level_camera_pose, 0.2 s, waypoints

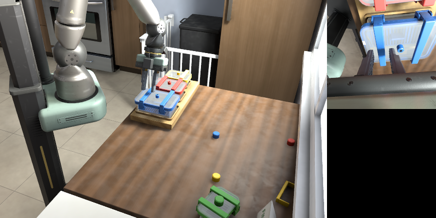R -54 573 1023, -14 94 -32, 92 1 -38, 30. Base. Camera 686, 0 55 84, 100 -1 0
R487643506486594468592501462030 B500500500

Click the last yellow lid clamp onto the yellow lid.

R491638501490594468588494453030
